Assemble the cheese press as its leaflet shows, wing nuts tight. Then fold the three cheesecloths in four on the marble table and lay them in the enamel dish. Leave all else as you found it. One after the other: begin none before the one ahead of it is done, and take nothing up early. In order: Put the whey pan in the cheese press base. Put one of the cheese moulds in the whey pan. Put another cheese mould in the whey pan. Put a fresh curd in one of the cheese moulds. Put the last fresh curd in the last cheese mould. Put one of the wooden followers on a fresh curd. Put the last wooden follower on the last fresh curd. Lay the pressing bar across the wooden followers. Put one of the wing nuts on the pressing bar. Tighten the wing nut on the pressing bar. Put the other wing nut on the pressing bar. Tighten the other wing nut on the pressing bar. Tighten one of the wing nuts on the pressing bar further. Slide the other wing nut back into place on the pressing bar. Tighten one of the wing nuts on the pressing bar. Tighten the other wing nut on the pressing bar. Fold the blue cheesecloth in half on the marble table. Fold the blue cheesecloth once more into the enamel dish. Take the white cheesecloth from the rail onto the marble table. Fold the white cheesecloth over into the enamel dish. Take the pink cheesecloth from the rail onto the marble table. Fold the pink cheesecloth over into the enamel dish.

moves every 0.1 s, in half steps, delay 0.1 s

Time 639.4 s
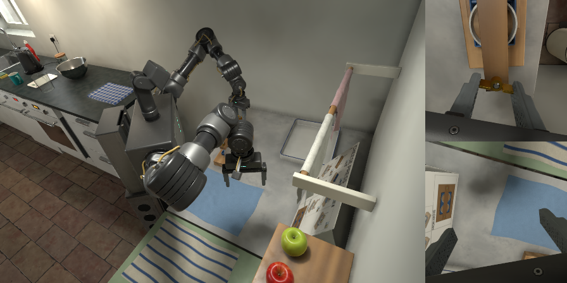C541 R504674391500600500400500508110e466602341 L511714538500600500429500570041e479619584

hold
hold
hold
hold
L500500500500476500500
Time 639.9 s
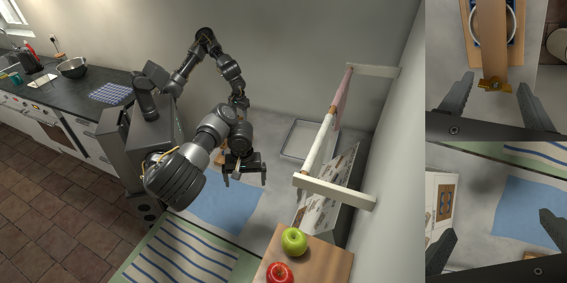C541 R504674391500600500400500508110e466602341 L510713538500600500429500570058e478618585

L500500500500434500500
L500500500500402500500e502502501
L500500500500390500500
L501500498500388500500
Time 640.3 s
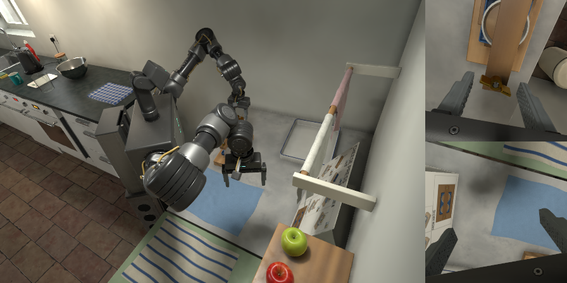C541 R504674391500600500400500508110e466602340 L510714538500600500408500539058e478619585

L500500500500386500500
L500500500500386500500e500504500
L499500502502388501500
L498500499502386501500
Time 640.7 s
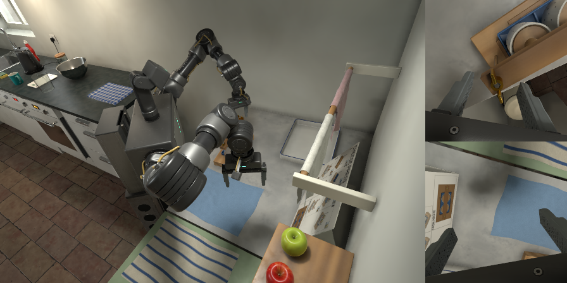C541 R504674391500600500400500508110e466602341 L511714538500600500411499454058e479620586

L498500499502386501500
L500500500500386500500e499500502
L502500501501388498500
L500498500501386498500
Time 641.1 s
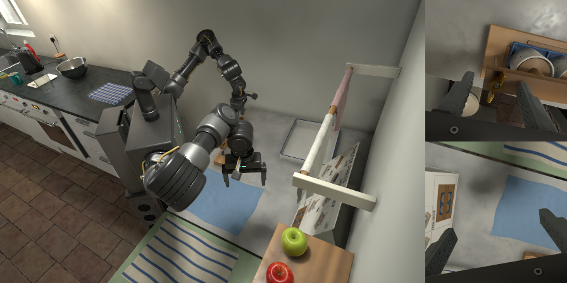C541 R504674391500600500400500508110e466602340 L511714538499600500470499404058e479621586

L498500499500388500500
L500500500502386501500
L500500500502386501500e503504499
L500500500500410500500
